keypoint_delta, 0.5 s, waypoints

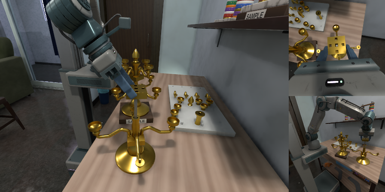R -33 162 366, 57 82 8, 12 1 -99, 58. Base. Camera 439, 2 45 89, 100 -3 0

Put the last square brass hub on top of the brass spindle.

R499555500502499489500499509 B500500500
